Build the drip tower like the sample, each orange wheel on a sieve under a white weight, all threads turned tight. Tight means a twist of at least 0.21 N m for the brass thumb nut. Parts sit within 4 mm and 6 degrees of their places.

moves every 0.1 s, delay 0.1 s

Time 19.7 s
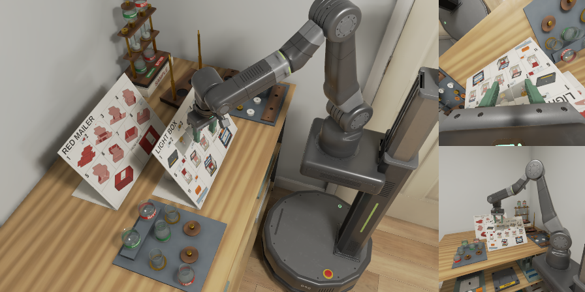C549 R489723452492599509425500434053e574625468

R504511441497503498500
R504511441498503498500
R503512441498503499500
R502513442498503499500
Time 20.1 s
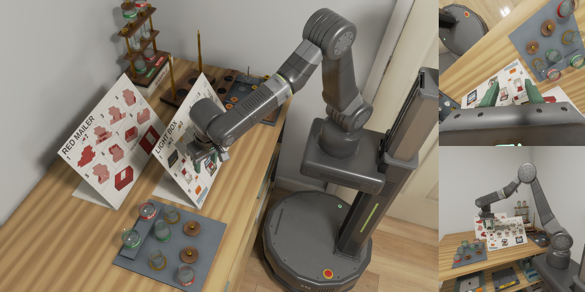C549 R490728425495600507421500438053e569630455

R499514442498504499500
R496517443498504499500
R494521444497503499500
R490524447497503499500
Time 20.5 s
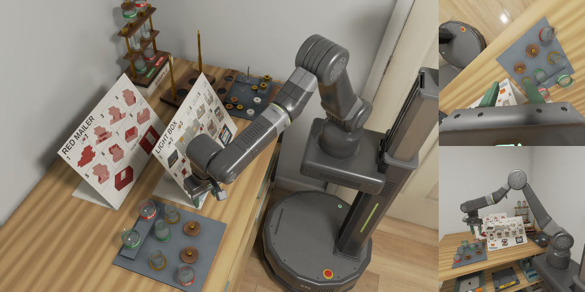C549 R490735399497600505418501443053e564640441

R486527450498503499500
R482530452498503499500
R481532456497503499500
R484531464497503500500
